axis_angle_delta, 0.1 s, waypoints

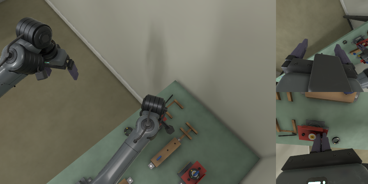R 426 -421 85, -1 0 -100, -91 41 1, 8. L 504 -73 293, 0 0 -100, 0 -100 0, 94. Base. Camera 175 -411 910, 43 7 -90, 16 -99 0

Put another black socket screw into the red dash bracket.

right position: 0.1 0.0 -0.1; rotation: -0.02 -0.01 -1.00 16.4; gripper: 0.0
left position: 0.0 0.0 0.0
base: 0.0 0.0 0.0
